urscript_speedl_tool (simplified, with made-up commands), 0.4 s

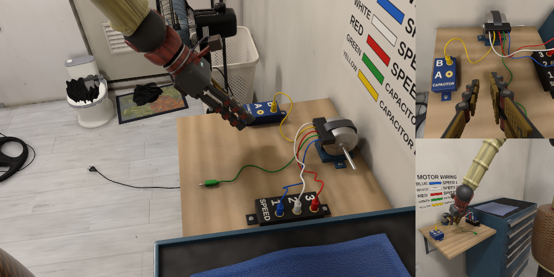R 31 520 595, 65 76 -8, 1 -11 -99, 21. Camera 618, -6 70 71, 100 9 0

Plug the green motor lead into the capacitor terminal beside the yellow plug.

speedl(in_tool([-0.104, 0.170, -0.036, 0.07, -0.82, -0.08]), a=5)
rq_move(215)
